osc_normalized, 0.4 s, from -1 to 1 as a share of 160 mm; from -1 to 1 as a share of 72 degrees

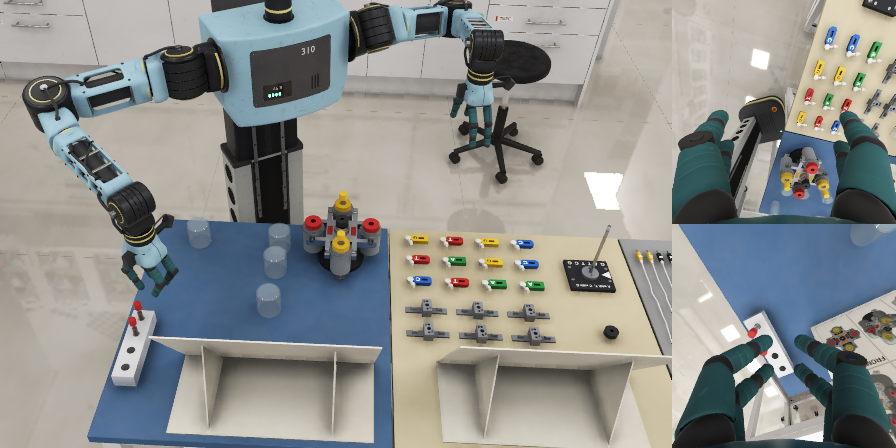R 339 -432 185, 0 2 -100, 82 57 1, 22, tips 19 -19 131, 19 19 131, -19 19 131, -19 -19 131. L 302 389 306, 0 0 -100, 96 -26 0, 112, tips 19 66 131, 19 -66 131, -19 -66 131, -19 66 131. Base. Camera 1329 -541 1226, -64 35 -68, 46 89 2

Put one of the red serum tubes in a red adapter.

[0.006, -0.310, -0.313, -0.005, -0.003, -0.119, 0.61, 0.000, 0.000, 0.000, 0.000, 0.000, 0.000, 0.000, 0.000, 0.000, 0.000, 0.000, 0.000, 0.000, -0.002, 0.001, 0.000, 0.000, 0.000, -1.00, 0.000, 0.000, 0.000, 0.000, 0.000, 0.000, 0.000, 0.000, 0.000, 0.000, 0.000, 0.000, 0.000, 0.000, 0.000]
